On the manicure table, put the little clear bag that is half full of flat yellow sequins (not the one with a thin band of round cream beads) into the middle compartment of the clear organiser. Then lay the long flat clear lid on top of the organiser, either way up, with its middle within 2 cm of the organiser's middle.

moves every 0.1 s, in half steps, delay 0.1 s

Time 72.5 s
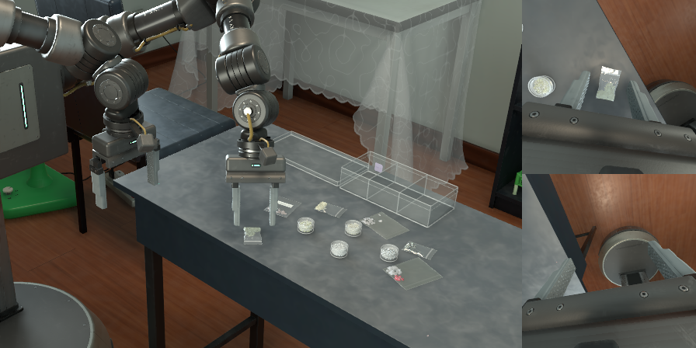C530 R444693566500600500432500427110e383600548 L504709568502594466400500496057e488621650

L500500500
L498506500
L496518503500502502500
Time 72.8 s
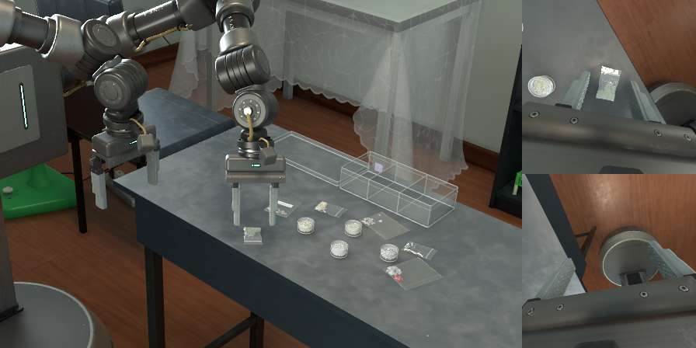C530 R444693566500600500432500427110e383600548 L504709568502594466400500496057e488621650

L496526503
L496528503500502500500
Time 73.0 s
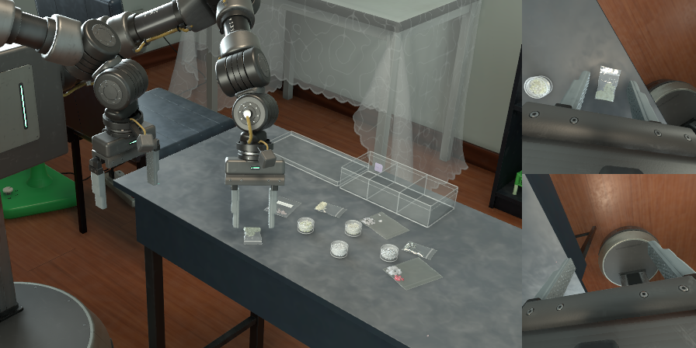C530 R444693566500600500432500427110e383600548 L503712568501594466400500497057e489623649

L496524503500502500500
L498518502
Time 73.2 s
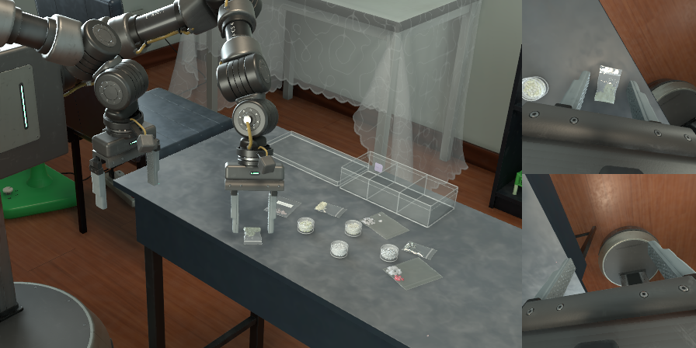C530 R444693566500600500432500427110e383600548 L503715569500594466400500498057e490624649

L500510500
L500506500
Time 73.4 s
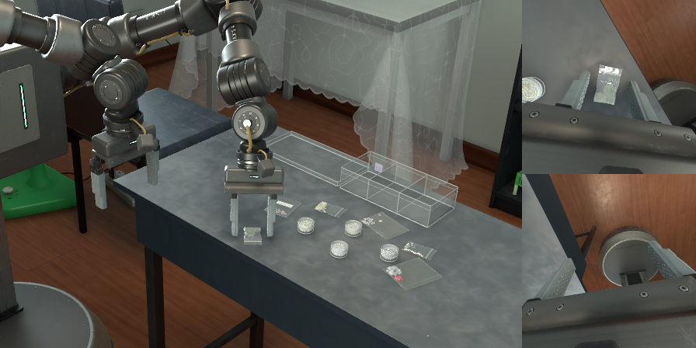C530 R444693566500600500432500427110e383600548 L503716569500594466400499498057e490625649

hold
hold
L498500500500500500460
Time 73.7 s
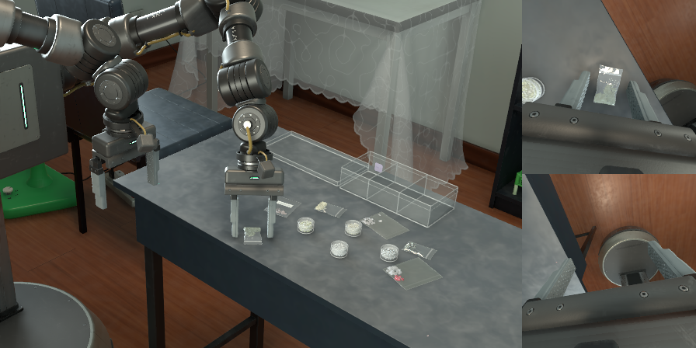C530 R444693566500600500432500427110e383600548 L503716569500594466400500498057e490625649

L498500500500500500460
L500500500500500500460
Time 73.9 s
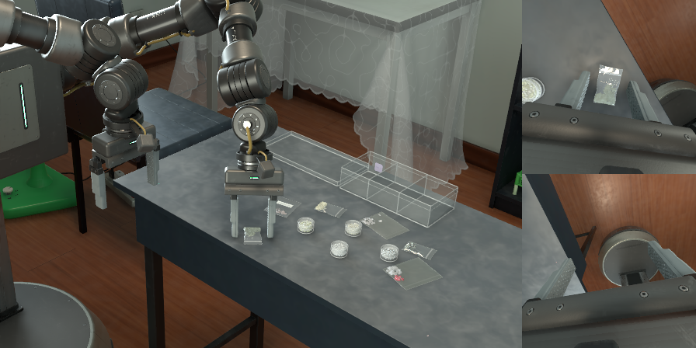C530 R444693566500600500432500427110e383600548 L503716569500594466400500498054e490625649

L500500500500500500461
hold
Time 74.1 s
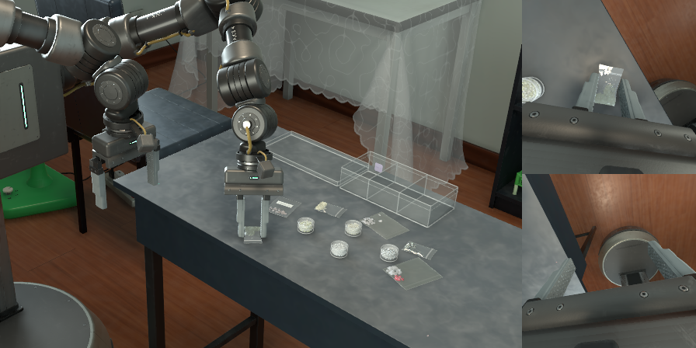C530 R444693566500600500432500427110e383600548 L503716569501594466400500498018e490625649

hold
hold
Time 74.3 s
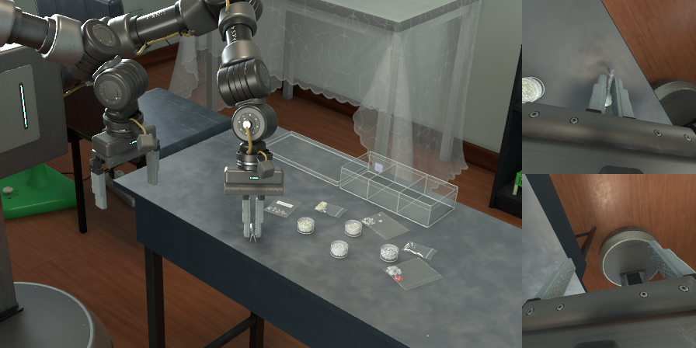C530 R444693566500600500432500427110e383600548 L503716569501594466400500498003e490625649

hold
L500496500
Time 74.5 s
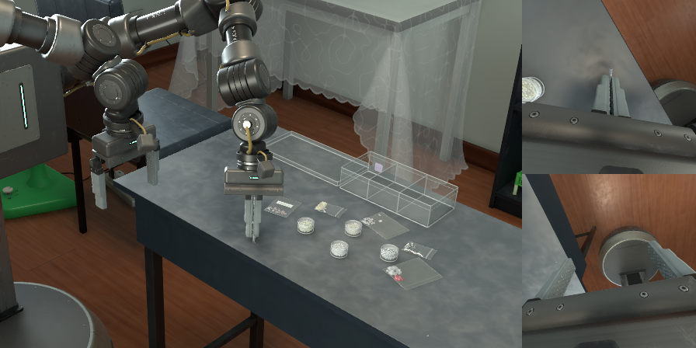C530 R444693566500600500432500427110e383600548 L503716569500594466400500498002e490625649

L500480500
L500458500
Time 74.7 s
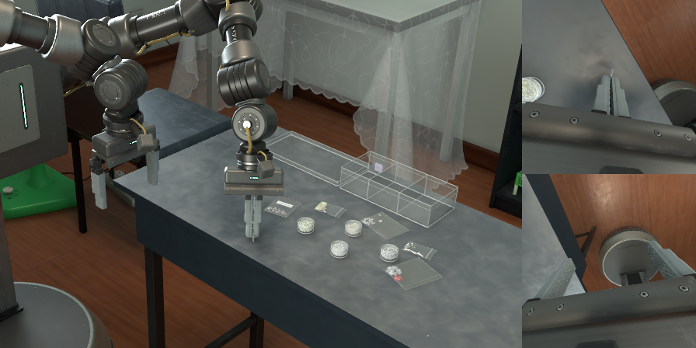C530 R444693566500600500432500427110e383600548 L503716569500594466400500498002e490624649

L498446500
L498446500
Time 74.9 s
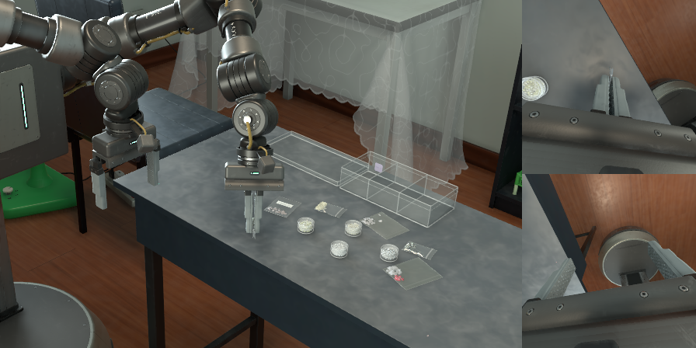C530 R444693566500600500432500427110e383600548 L503712569500594466400500498004e489623650

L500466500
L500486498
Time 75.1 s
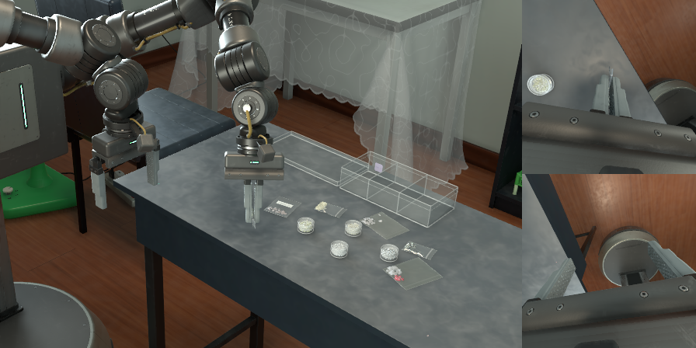C530 R444693566500600500432500427110e383600548 L503705569501594466400500498004e487619651

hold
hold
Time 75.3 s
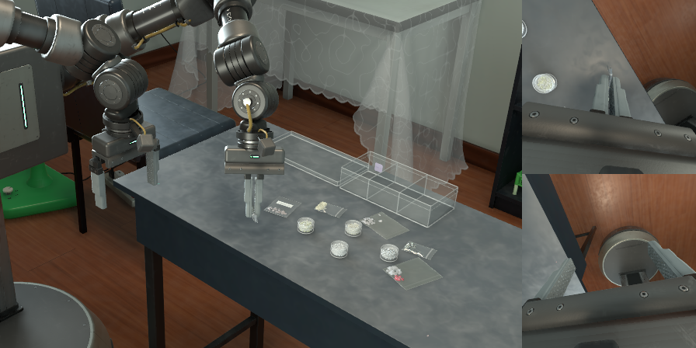C530 R444693566500600500432500427110e383600548 L503705569500594466400500498004e487619651

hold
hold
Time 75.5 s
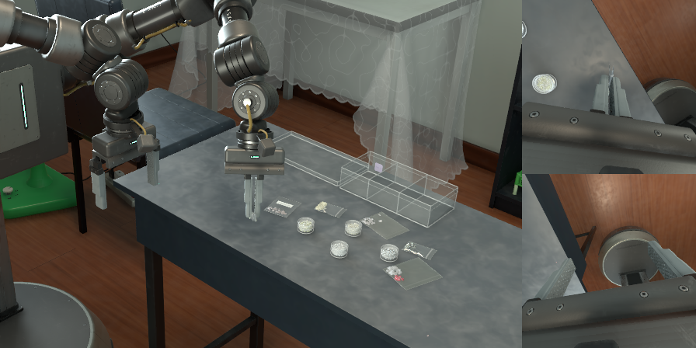C530 R444693566500600500432500427110e383600548 L503705569500594466400500498005e487619651

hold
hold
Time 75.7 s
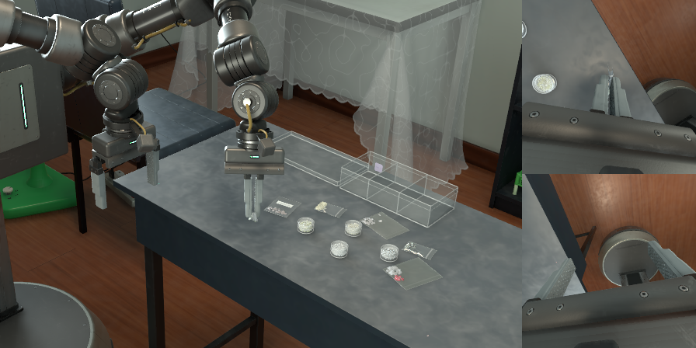C530 R444693566500600500432500427110e383600548 L503705569500594466400500498005e487619651

hold
hold
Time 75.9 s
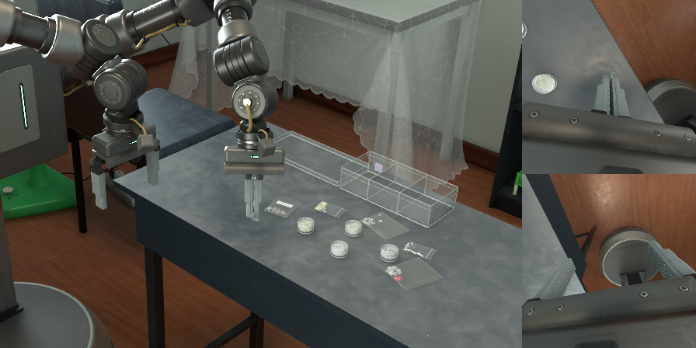C530 R444693566500600500432500427110e383600548 L503705569500594466400500498002e487619651

hold
hold
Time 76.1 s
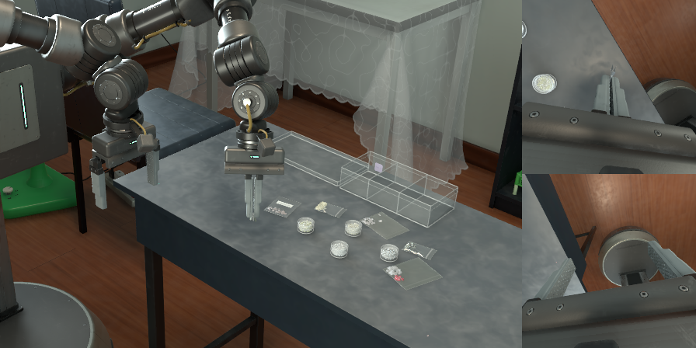C530 R444693566500600500432500427110e383600548 L503705569500594466400500498002e487619651

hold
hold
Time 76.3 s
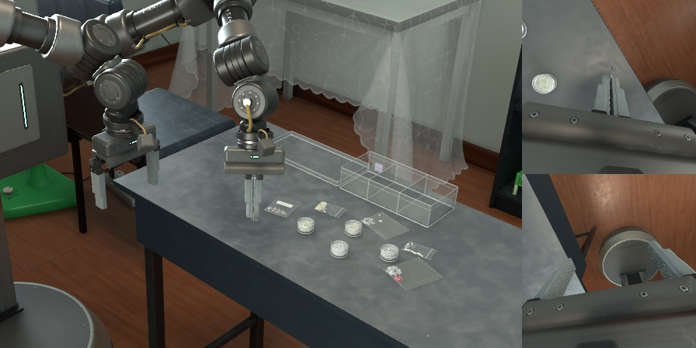C530 R444693566500600500432500427110e383600548 L503705569500594466400500498002e487619651

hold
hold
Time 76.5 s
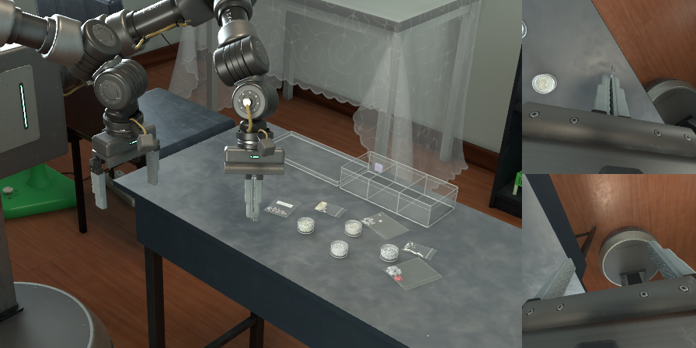C530 R444693566500600500432500427110e383600548 L503705569500594466400500498002e487619651

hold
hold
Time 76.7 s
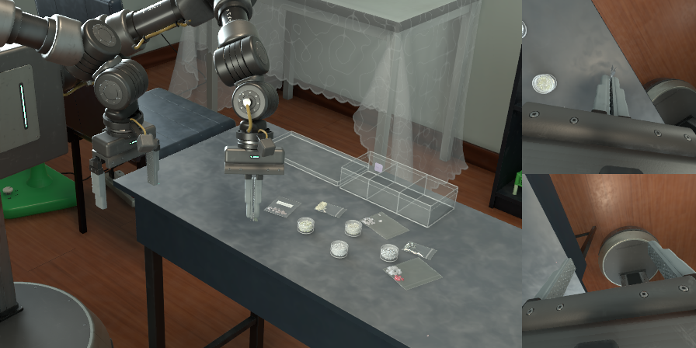C530 R444693566500600500432500427110e383600548 L503705569500594466400500498002e487619651

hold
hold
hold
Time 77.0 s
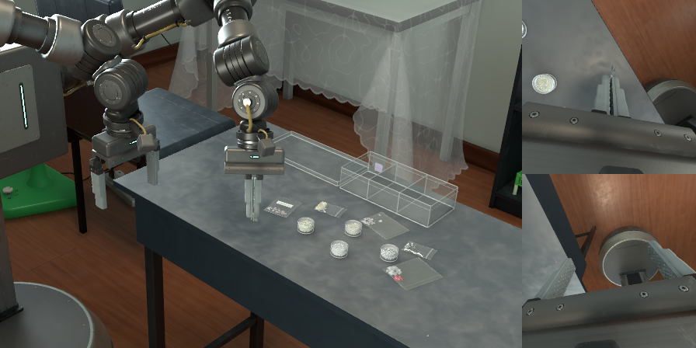C530 R444693566500600500432500427110e383600548 L503705569500594466400500498002e487619651

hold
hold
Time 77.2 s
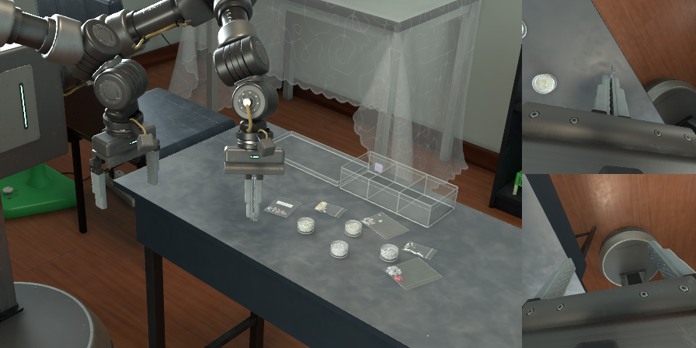C530 R444693566500600500432500427110e383600548 L503705569500594466400500498002e487619651

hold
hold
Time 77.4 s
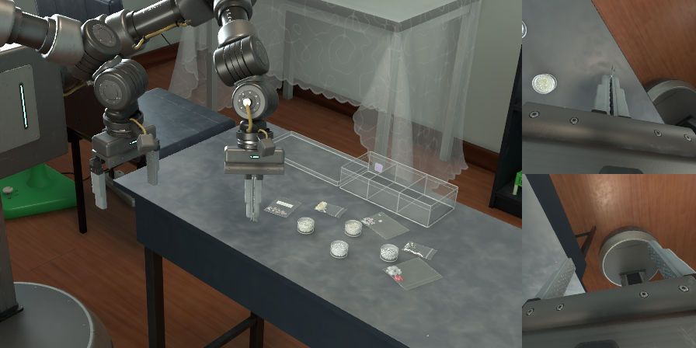C530 R444693566500600500432500427110e383600548 L503705569500594466400500498002e487619651

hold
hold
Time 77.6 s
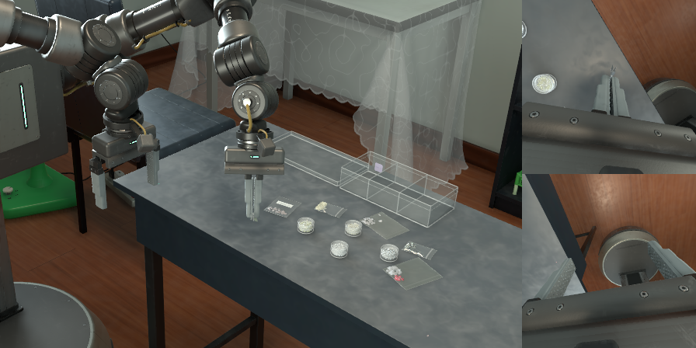C530 R444693566500600500432500427110e383600548 L503705569500594466400500498002e487619651

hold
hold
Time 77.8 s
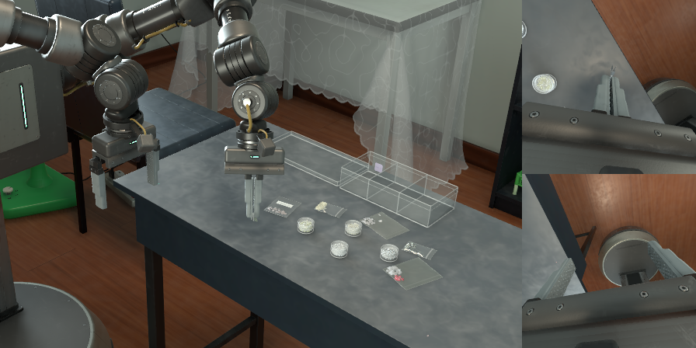C530 R444693566500600500432500427110e383600548 L503705569500594466400500498002e487619651

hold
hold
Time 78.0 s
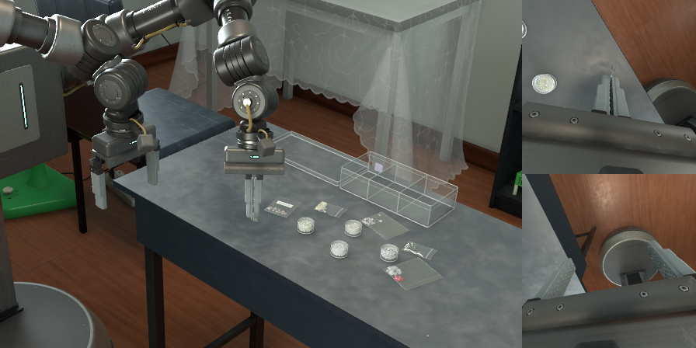C530 R444693566500600500432500427110e383600548 L503705569500594466400500498002e487619651

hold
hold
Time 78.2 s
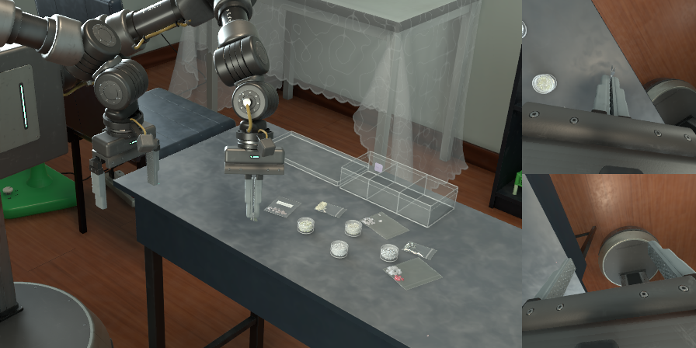C530 R444693566500600500432500427110e383600548 L503705569500594466400500498002e487619651

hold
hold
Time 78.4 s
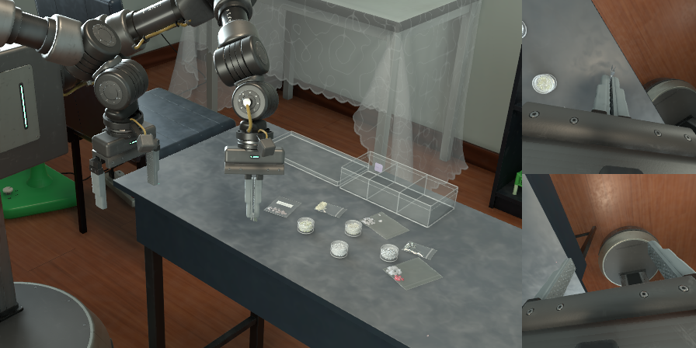C530 R444693566500600500432500427110e383600548 L503705569500594466400500498002e487619651

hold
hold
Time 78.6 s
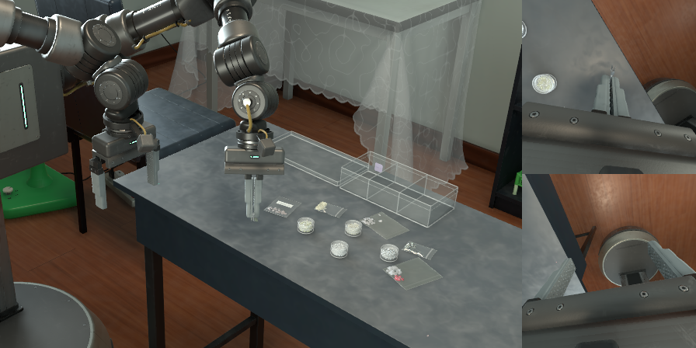C530 R444693566500600500432500427110e383600548 L503705569500594466400500498002e487619651

L505482503
L511464506
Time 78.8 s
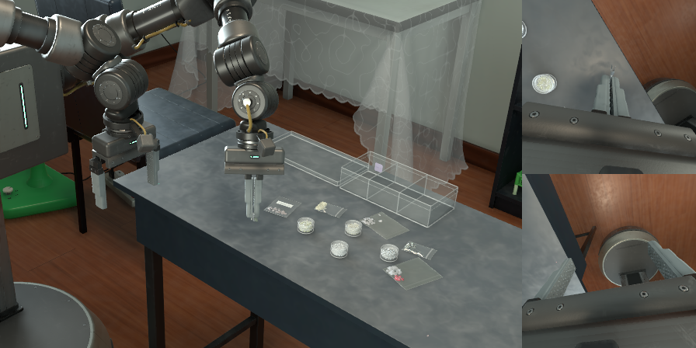C530 R444693566500600500432500427110e383600548 L503705569500594466400500498002e487619651

L527454513500496500500
L544456520500490500500
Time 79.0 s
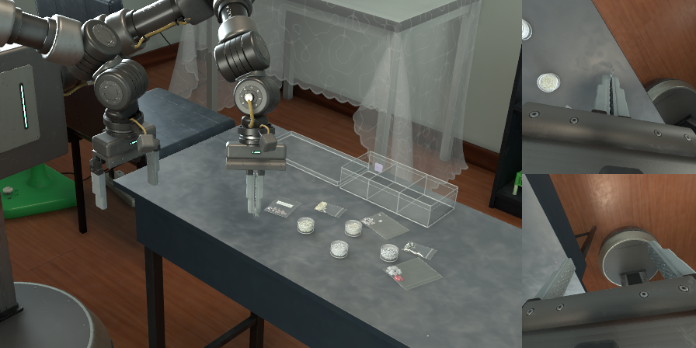C530 R444693566500600500432500427110e383600548 L504702569500594466400500498002e486617652

L567460531500480498500
L584468539500472498500
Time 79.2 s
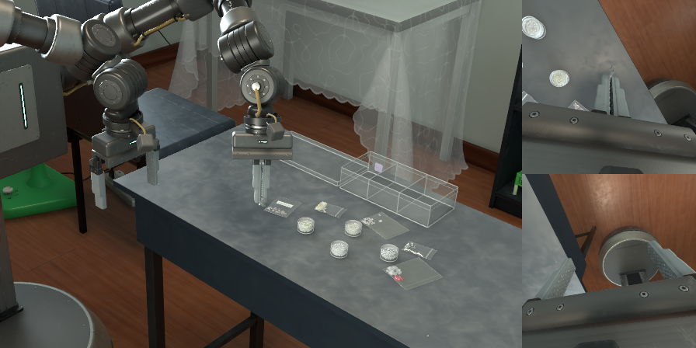C530 R444693566500600500432500427110e383600548 L509696572502594466400500494002e485615654

L594476546499468496500
L596484548499466496500
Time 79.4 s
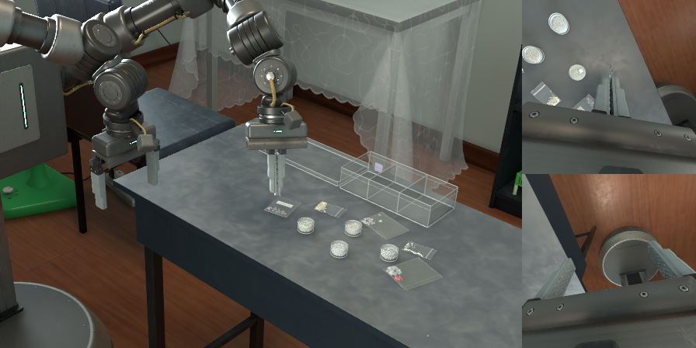C530 R444693566500600500432500427110e383600548 L516693575505594466401500486002e485615656

L596488546499466496500
L598490545497466496500
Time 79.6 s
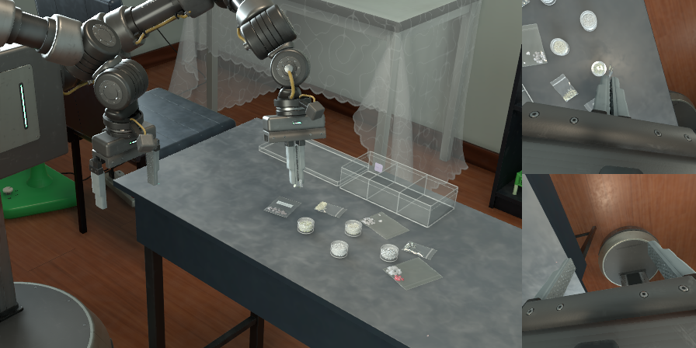C530 R444693566500600500432500427110e383600548 L528691581511594467404501471002e486616658

L598492547495466497500
L598494547495466497500
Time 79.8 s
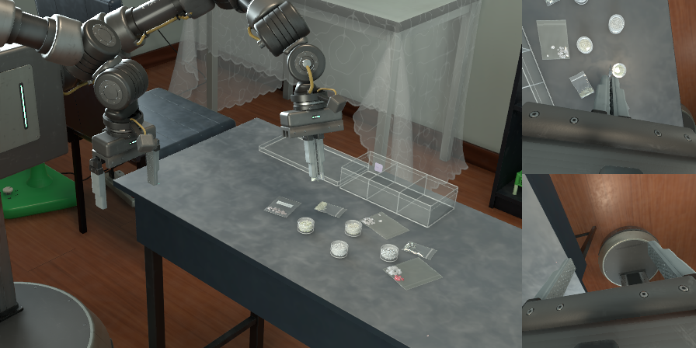C530 R444693566500600500432500427110e383600548 L536690585515593467407502463002e487616658

L598492547495466495500
L598492545493468495500
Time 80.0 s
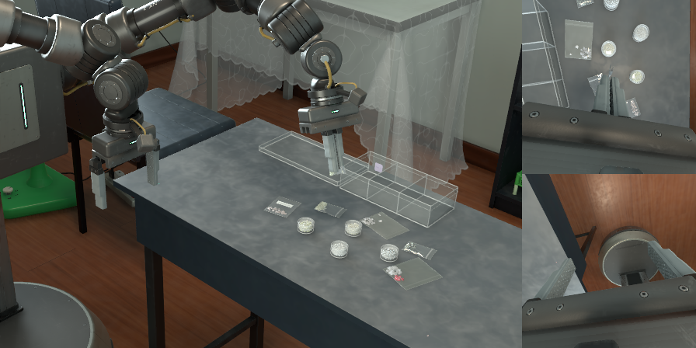C530 R444693566500600500432500427110e383600548 L548690591521592468414502449002e488619658

L598496545493468495500
L596502546493468495500
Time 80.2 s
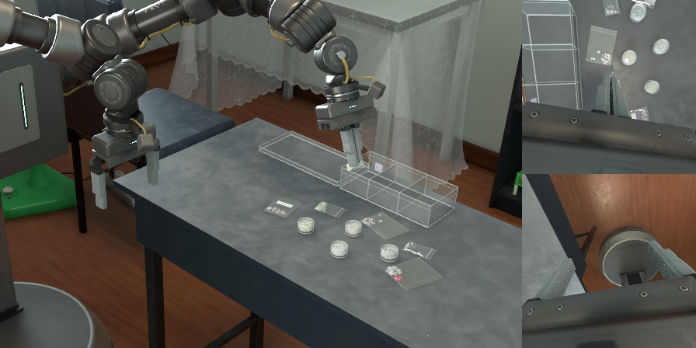C530 R444693566500600500432500427110e383600548 L558689596526591468420501440002e490622657

L584512539493474497500
L571522534495480497500
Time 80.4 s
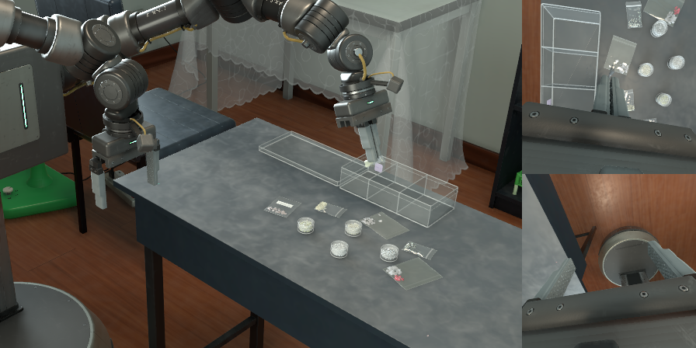C530 R444693566500600500432500427110e383600548 L566689600529590469425501433002e490624656

L553536525497488496500
L535546516
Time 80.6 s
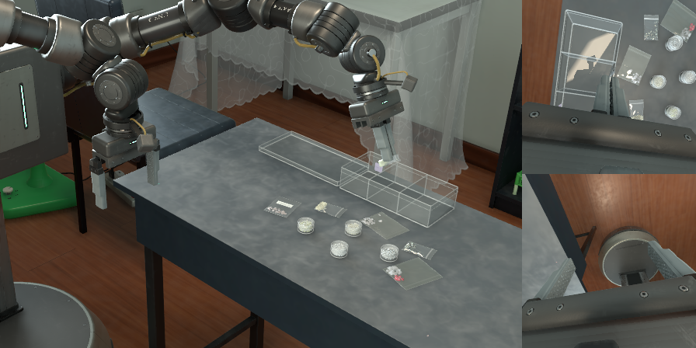C530 R444693566500600500432500427110e383600548 L575692604533589469431500427002e493630652

L518560509
L509568502
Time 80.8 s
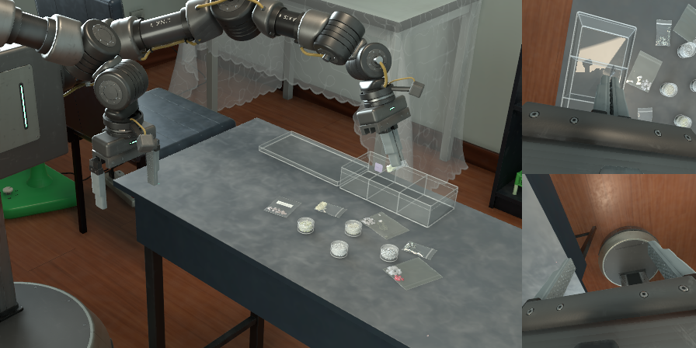C530 R444693566500600500432500427110e383600548 L578697606533589469432500427002e494634652

L502570500
L500562500
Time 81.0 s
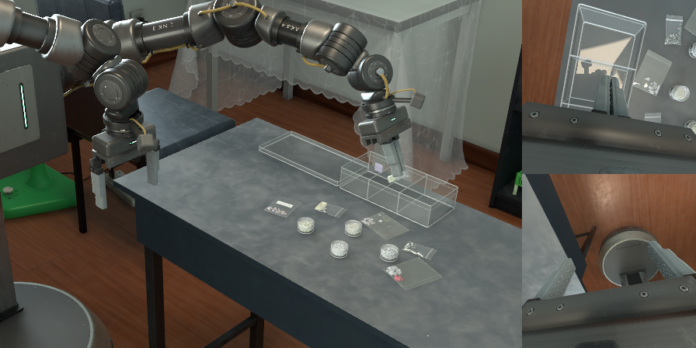C530 R444693566500600500432500427110e383600548 L579705606534589469432500427002e495638653

L498546500e505516507
L498532500e500504502
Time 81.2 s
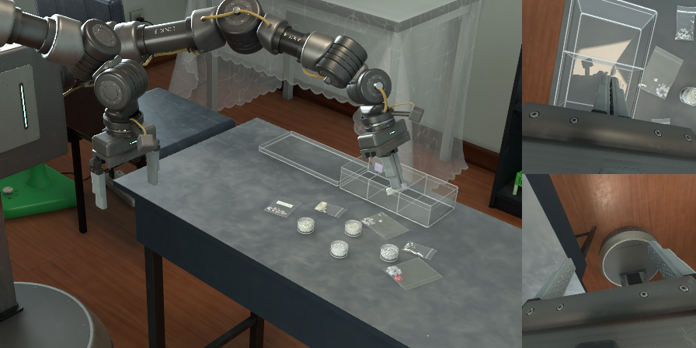C530 R444693566500600500432500427110e383600548 L579711606534589469432500427002e496640654

L500516500e500500498
hold
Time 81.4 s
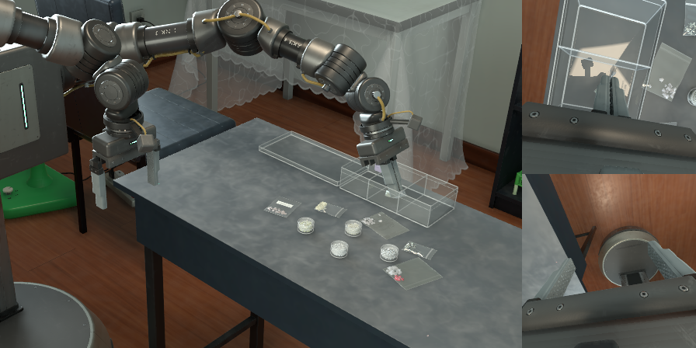C530 R444693566500600500432500427110e383600548 L578714606534589469432500427002e496640654

hold
L498500500
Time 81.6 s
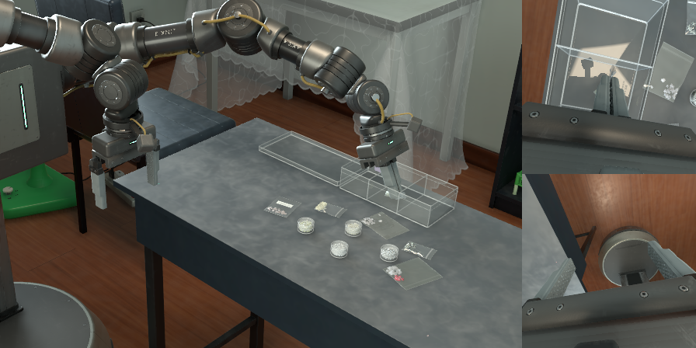C530 R444693566500600500432500427110e383600548 L579714606534589469432500427002e496640654

hold
hold
